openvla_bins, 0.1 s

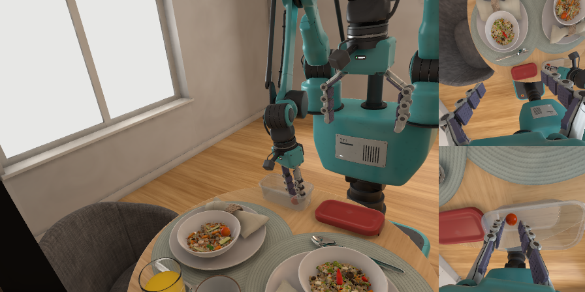R 232 144 928, 27 88 38, -43 -24 87, 32. L 277 -39 596, 14 90 41, -75 -18 64, 116. Camera 1328, -14 -90 -41

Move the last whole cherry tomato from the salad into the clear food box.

127 121 125 128 128 128 69 128 128 128 128 128 128 255
